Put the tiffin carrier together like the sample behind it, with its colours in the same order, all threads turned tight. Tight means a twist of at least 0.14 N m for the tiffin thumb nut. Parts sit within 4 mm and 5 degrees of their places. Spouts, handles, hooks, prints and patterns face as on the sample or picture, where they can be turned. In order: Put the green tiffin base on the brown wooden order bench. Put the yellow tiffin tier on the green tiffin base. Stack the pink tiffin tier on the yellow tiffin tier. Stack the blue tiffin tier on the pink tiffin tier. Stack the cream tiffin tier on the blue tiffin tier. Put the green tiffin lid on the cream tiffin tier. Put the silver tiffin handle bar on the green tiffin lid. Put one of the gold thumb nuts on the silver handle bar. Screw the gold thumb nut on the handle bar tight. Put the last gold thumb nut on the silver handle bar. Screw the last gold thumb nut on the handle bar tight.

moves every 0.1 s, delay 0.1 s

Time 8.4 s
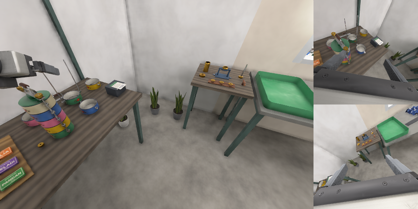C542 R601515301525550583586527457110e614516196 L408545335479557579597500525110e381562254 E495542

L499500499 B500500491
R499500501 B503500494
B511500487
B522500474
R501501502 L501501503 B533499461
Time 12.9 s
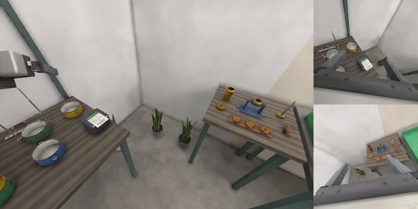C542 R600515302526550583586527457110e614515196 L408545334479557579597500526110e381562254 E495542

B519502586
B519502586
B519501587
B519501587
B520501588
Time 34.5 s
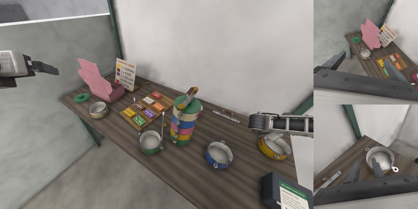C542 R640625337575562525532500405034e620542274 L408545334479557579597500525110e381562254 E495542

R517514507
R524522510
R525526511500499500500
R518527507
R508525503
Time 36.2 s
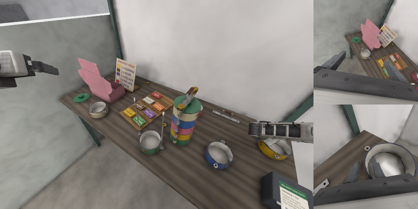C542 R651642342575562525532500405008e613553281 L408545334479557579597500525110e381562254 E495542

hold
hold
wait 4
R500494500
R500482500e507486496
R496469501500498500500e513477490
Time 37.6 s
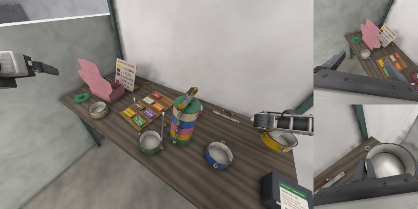C542 R639621344569562538548500412008e622540271 L408545334479557579597500525110e381562254 E495542

R458467508500483500500
R458467507500483500500
R458467507500483500500
R458468507500483499500
R457467508500483499500e502492498
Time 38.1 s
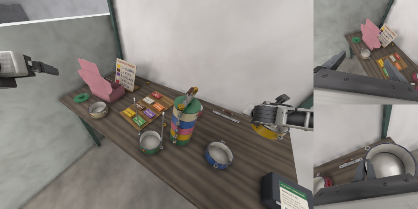C542 R616603348554562558573501432008e625536264 L408545334479557579597500525110e381562254 E495542

R457467507500483500500e501492499
R457467507500483500500e500493499
R457468506500483500500e498493501
R456468506499483500500
R456467507500483500500
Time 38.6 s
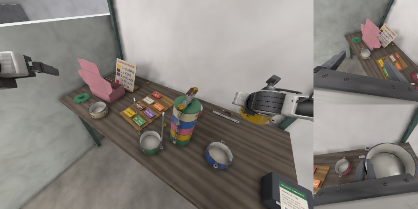C542 R590584352531562572592500461008e625532265 L408545334479557579597500525110e381562254 E495542

R457467506500483500500
R457467505500483500500
R459469505500484500500
R464473505500486500500
R472478504500489500500
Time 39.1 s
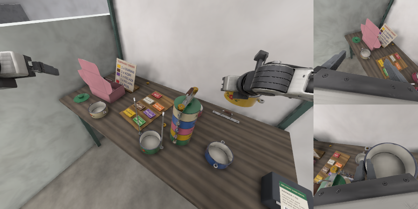C542 R568567355508562578599500490008e623527270 L408545334479557579597500525110e381562254 E495542

R480484502500492500500
R488490501501495500500e496492504
Re498494501
R499499500
hold
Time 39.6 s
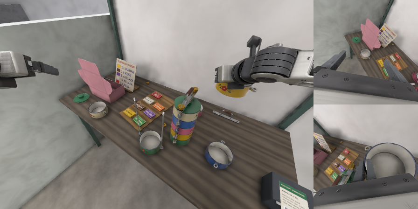C542 R562562355501561579600501498008e621524271 L408545334479557579597500525110e381562254 E495542

R500500500500500499500
B497500502
B488500509
B475500519
B463499529
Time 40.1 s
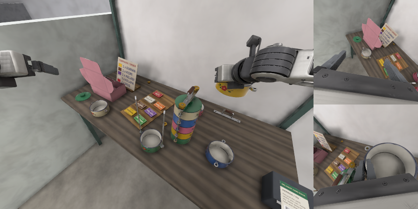C542 R562562355502562579600500498008e621524272 L408545334479557579597500525110e381562257 E495542

R499497497 L499498496 B452498537
R499499499 L499499498 B444498544
B439497548
B437497550
B437497549
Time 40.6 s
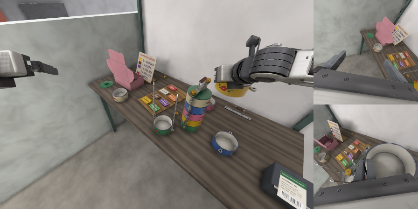C542 R562562355502561579600500498008e621524272 L408545334480557579597500525110e381562254 E495542

B440498547
B446498542
B455498535
B466499527
L501501502 B478499518
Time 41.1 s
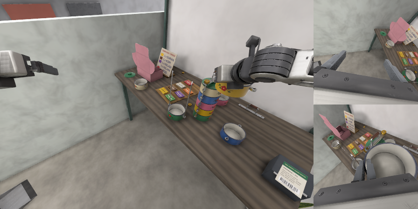C542 R562562356502561579600500498008e621524273 L408545334480557580597500525110e381562256 E495542

R501500501 L501501503 B491500508
hold
L500501502
hold
hold
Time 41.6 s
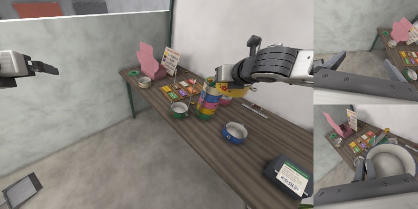C542 R562562355502561579600500498008e621524271 L408545334479557579597500525110e381562254 E495542

hold
hold
R493500508
R485499518
R476500528
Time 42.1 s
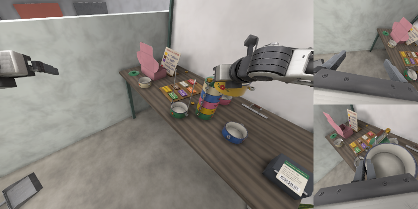C542 R558562361502561579600500498008e618522276 L408545334479557579597500525110e381562254 E495542

R471500534
R469499536
R469499537
R468500537500499500500
R468499538e462495528
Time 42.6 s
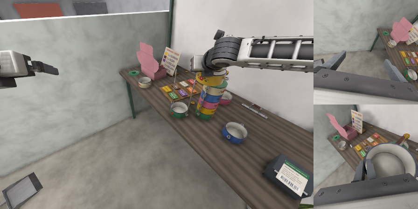C542 R541562381501562579600500499008e601520295 L408545334479557579597500525110e381562254 E495542

R468499538
R468499537
R470505535
R474511531
R485521520
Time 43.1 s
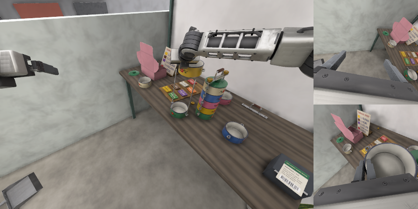C542 R527565398501562578600500499008e580521307 L408545334479557579597500525110e381562254 E495542

R495528507
R501526501
R500518500
R500509500
hold
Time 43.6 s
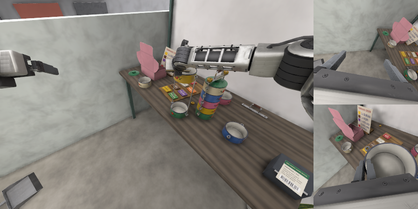C542 R525576400501562579600500499008e577527309 L408545334479557579597500525110e381562254 E495542

R501499499
hold
hold
R500501500
R500504500
R500506499
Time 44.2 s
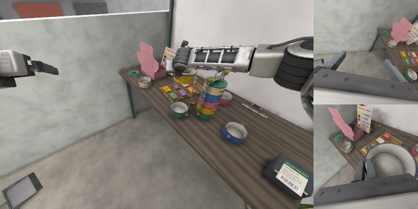C542 R525577400501562579600500499008e577528309 L408545334479557579597500525110e381562254 E495542

R500505499
R501505500
R501505500
R500505500
R500505500
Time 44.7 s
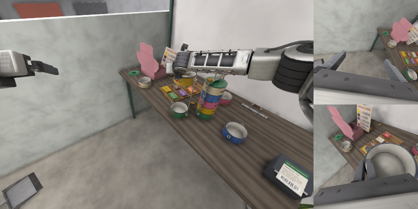C542 R526580400501562579600500499008e577529309 L408545334479557579597500525110e381562254 E495542

R500505500
R500505500
R500505499
R500504499
R500502500
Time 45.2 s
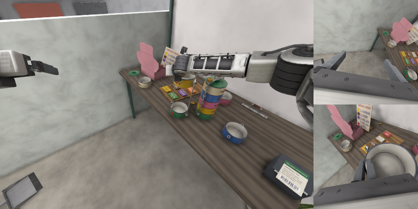C542 R525582400501562579600500499008e577531309 L408545334479557579597500525110e381562254 E495542

hold
R500500500
hold
R500501499
R500510499e499502500
R500521500e497507501
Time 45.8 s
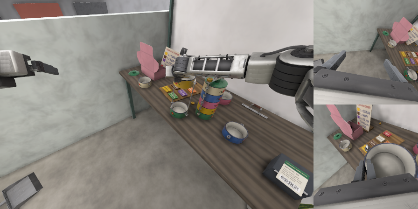C542 R525584400501562579600500499008e576532309 L408545334479557579597500525110e381562254 E495542

R500529500
R500534500
R500535500
R500536499
R500535499
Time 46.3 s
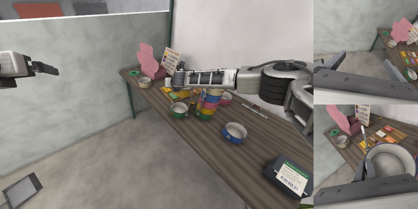C542 R526601400501562579600500499008e573542310 L408545334479557579597500525110e381562254 E495542

R500535500
R500535500
R500535499
R500533499
R500529500
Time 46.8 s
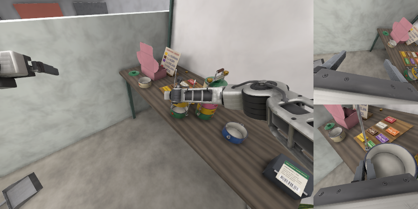C542 R526622400501562579600500499008e567554308 L408545334479557579597500525110e381562254 E495542

R500523500
R500515499
R500507499
hold
hold
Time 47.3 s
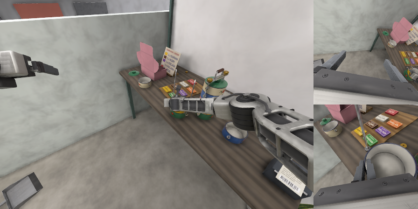C542 R525630400501562579600500499008e563559307 L408545334479557579597500525110e381562254 E495542

hold
hold
hold
R501499501
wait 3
R500500500500499500526
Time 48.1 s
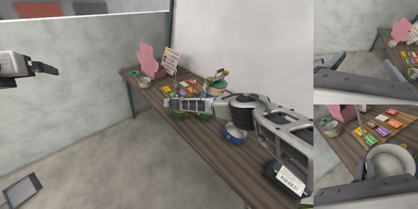C542 R526630400501562579600500499008e563559307 L408545334479557579597500525110e381562254 E495542

hold
hold
hold
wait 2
R500493500
R500482500
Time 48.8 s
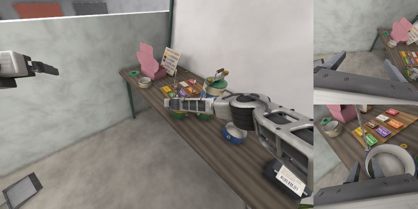C542 R526629400500562579600500500034e564558307 L408545334479557579597500525110e381562254 E495542

R500474491500501500500
R500474474e530477501
R503475462500501500500e535477498
R507476457501501500500
R510475458501501500500
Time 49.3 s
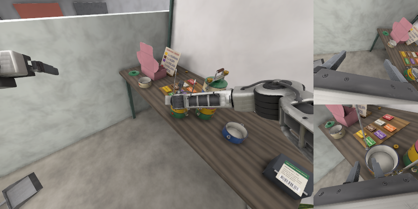C542 R527615386501561579600500498034e579547307 L408545334480557579597500525110e381562254 E495542

R514471462
R519467467500502500500
R524464472
R527463478501501500500
R528461482501501500500
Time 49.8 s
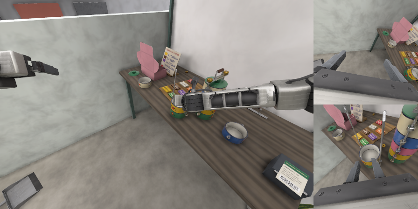C542 R539595368503560580600501496034e598537299 L408545334480557579597500525110e381562254 E495542

R529461484
R529460485500501499500e529478474
R530460485501502499500e526480473
R529460485
R529460485
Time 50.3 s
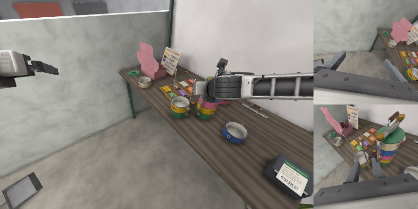C542 R555573359505559581600500494034e614527284 L408545334480557579597500525110e381562254 E495542

R529461485500501500500
R529461486501502500500
R529460486
R527463486
R524468487500501500500
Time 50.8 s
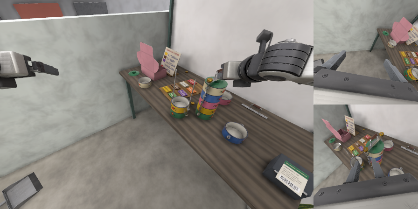C542 R569554352506558581600500492034e624525266 L408545334480557579597500525110e381562254 E495542

R519475490
R513482494
R508489497
R504495499
R501499500501501500500
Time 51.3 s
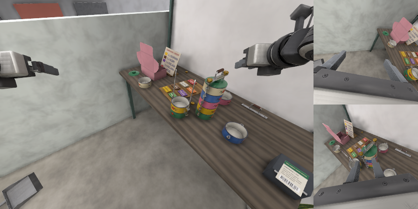C542 R575545348507558581600500491034e627526259 L408545334479557579597500525110e381562254 E495542

hold
R499501500500500500500
hold
R500500500 B501500500
B505500502
B512500505
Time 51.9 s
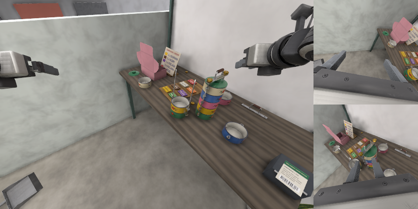C542 R575545348507557582600500491034e626526260 L408545334479557579597500525110e381562254 E495542

B521500508
B529500511
B537501514
B545501517
B552501520
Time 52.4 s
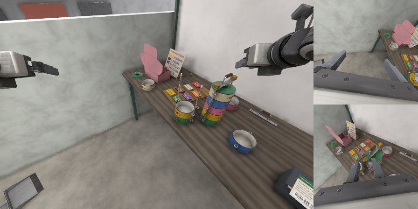C542 R575545348507557582600500491034e626526260 L408545334479557579597500525110e381562254 E495542

R499501502 B557501523
B561501524
L499500500 B565501526
B568502527
B569502527
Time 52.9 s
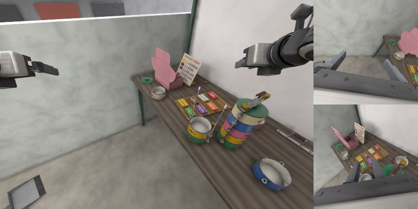C542 R575545349507557582600500491034e626526265 L408545334479557579597500525110e380562256 E495542

B570502527
B570502528
B568502527
B566501526
B562501524
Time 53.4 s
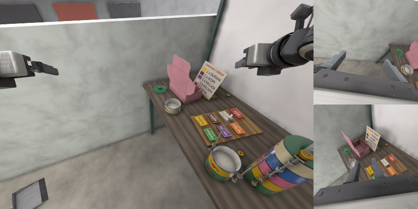C542 R575545348507558581600500491034e626526259 L408545334480557579597500525110e381562253 E495542

B557501523
B552501520
B546501518
R501500499 B538501515
B530501512
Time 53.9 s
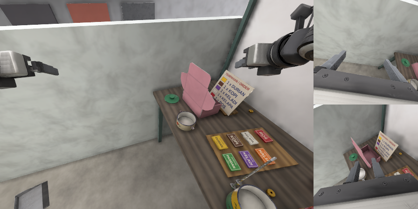C542 R575545348507558581600500491034e626526259 L408545334479557579597500525110e381562253 E495542

B522500509
B514500506
hold
B501500497
B499500492
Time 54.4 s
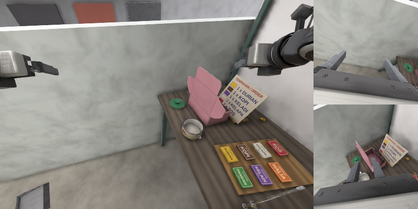C542 R575545348507558581600500491034e627526259 L408545334479557579597500525110e381562254 E495542

L501500500 B500500486
B500500480
L501500501 B501500474
R501500499 B501500469
B500500464
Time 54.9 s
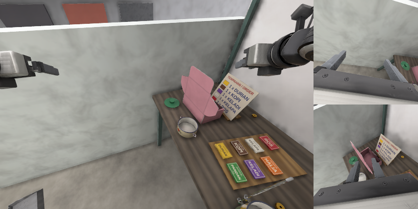C542 R575545348507557582600500491034e627526259 L408545335479557579597500525110e381562254 E495542

B500500459
B500500453
B500500448
L501500501 B500500444
B500500440
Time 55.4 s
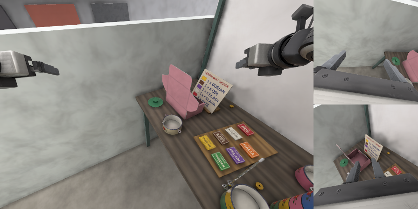C542 R575545348507557582600500491034e627526256 L408545335479557579597500525110e382562257 E495542

R501500500 B500500436
B500500432
B500500428
B500500425
B500500423
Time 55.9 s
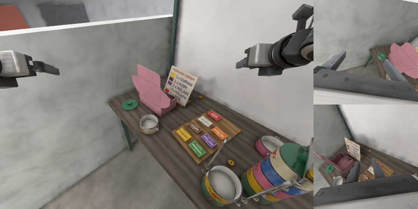C542 R575545348507557582600500491034e627527259 L408545335479557579597500525110e381562254 E495542

B500500421
B500500418
B500500416
L501500500 B500500415
R500500499 B500500415
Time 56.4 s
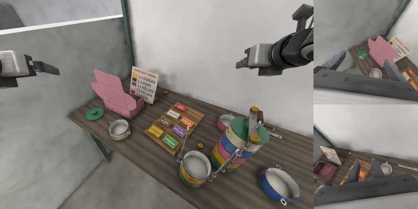C542 R575545348507557582600500491034e627527259 L409545335479557579597500525110e381562254 E495542

B500500415
B500500414
B500500414
B500500415
B500500417
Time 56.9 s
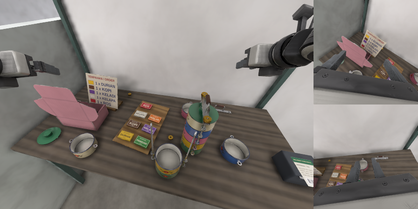C542 R575545348507557582600500491034e627527258 L409545335479557579597500525110e381562255 E495542

B500500418
B500500419
B500500422
B500500425
B500500428
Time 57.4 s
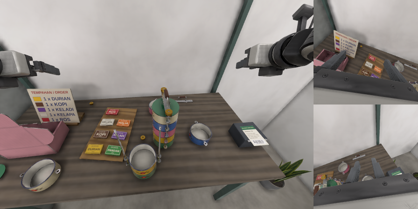C542 R575545348507557582600500491034e628527255 L409545335479557579597500525110e382562258 E495542

B500500431
B500500434
L499500500 B500500438
B500500443
R499499501 B500500447
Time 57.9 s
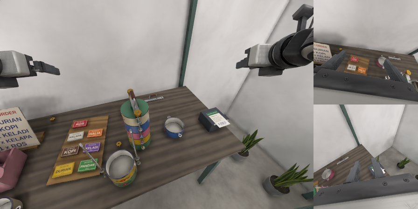C542 R575545348507557582600500491034e627527259 L408545335479557579597500525110e381562254 E495542

L500500499 B500500452
B500500457
B500500462
L499500500 B500500467
B500500473
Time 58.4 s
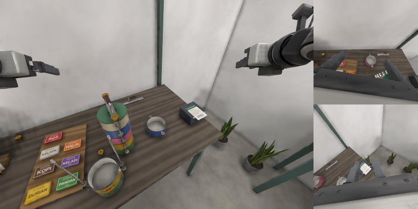C542 R575545348507557582600500491034e627526258 L408545335479557579597500525110e381562256 E495542

B500500479
B500500484
R499500501 L499500499 B500500490
hold
R499501500
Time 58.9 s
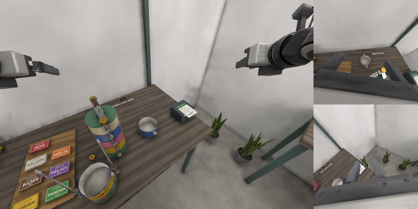C542 R575545349507557582600500491034e626526259 L408545334479557579597500525110e381562254 E495542

hold
hold
hold
L498511504500500500460
L497524510499501500460
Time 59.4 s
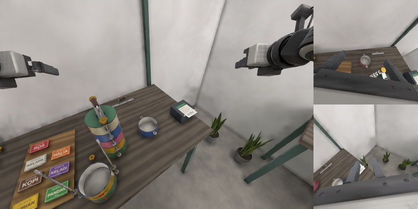C542 R575545348507558582600500491034e626526259 L408548336480557579597500525081e381563253 E495542

L495536515499502500460
L494544518499502499466
L494548519498501499500
L494548519498502500500
L494549519499502500500
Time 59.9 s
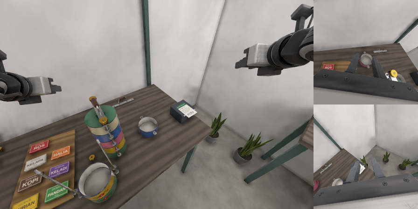C542 R575545348507558581600500491034e627526259 L405570345483560578598500522036e383571246 E495542

L493549519499502500500
L494548519
L494548519499502500500
L494548519498502499500
L493548519498502499500
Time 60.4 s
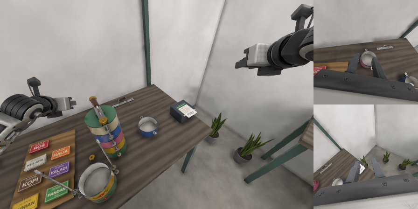C542 R575545348507557582600500491034e627526259 L401597355486562577598500519036e388579246 E495542

L493547520499502500500
L494547519499501500500
L495542517499501500500
L495535515499501500500
L496526511499501500500
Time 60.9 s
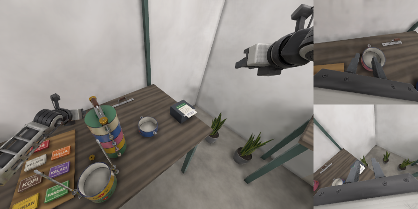C542 R575545348507557582600500491034e627526259 L398622365488564576599500516036e396585251 E495542

L498518507
L499509504
hold
hold
hold
hold
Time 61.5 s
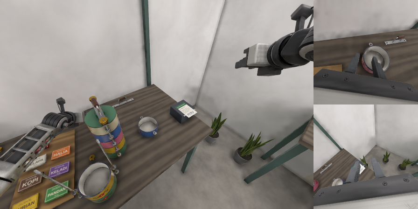C542 R575545348507557582600500491034e627526259 L398625367488564576599500515036e398586253 E495542

L498506508
L496513518
L495520525
L494525526
L496526517
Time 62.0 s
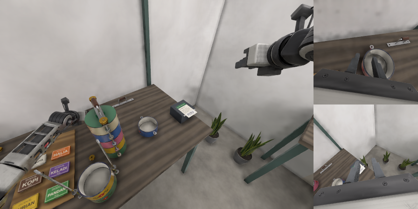C542 R575545348507558581600500491034e627526259 L395633376488564576599500515036e404585264 E495542

L499524507
L500519502
L500513500
L500506500
L500502500
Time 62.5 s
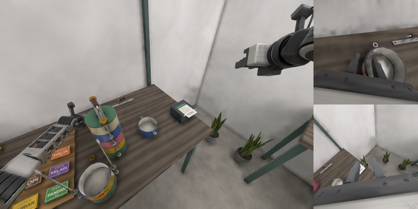C542 R575545348507557582600500491034e627526259 L395642378488564576599500515036e408585268 E495542

hold
hold
L500500500500500500464
hold
hold
hold
